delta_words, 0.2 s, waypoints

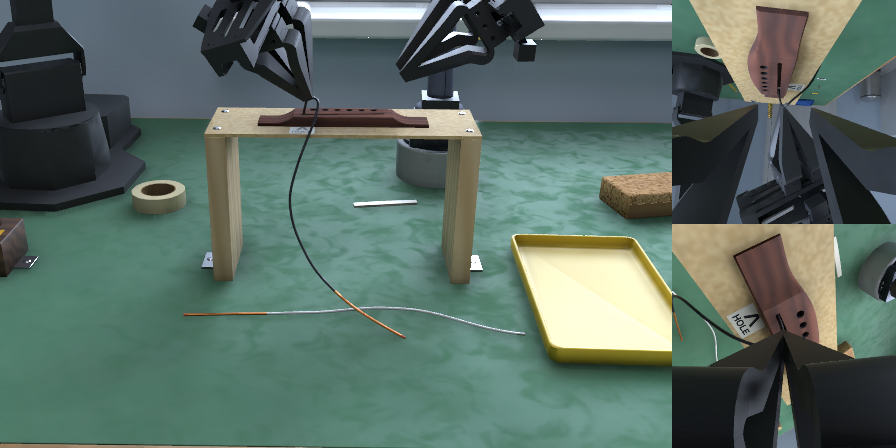R -26 181 679, 43 86 29, 21 -41 89, 0. L 65 159 686, -81 58 -3, 4 1 -100, 31. Camera 1141, 0 42 91, 100 -1 0

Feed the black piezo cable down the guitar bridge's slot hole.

L right 0 close 1
